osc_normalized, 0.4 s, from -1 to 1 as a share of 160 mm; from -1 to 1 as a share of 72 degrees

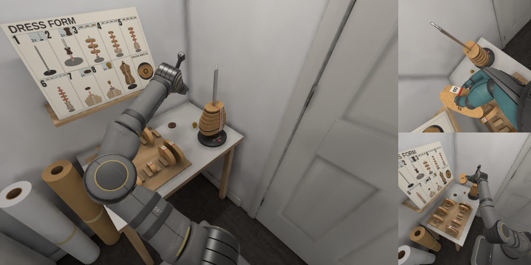R 550 -323 364, 92 -35 -18, -34 -49 -80, 8, tips 12 25 104, 13 52 105, 6 38 53. Base. Camera -1 99 717, 52 -52 -67, -71 -71 0

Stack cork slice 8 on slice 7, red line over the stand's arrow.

[-0.305, -0.438, 0.390, 0.158, -0.186, -0.169, 1.00, 0.000, 0.000, 0.000, 0.000, 0.000, 0.000, 0.000, 0.000, 0.000, 0.000, 0.000, 0.000]
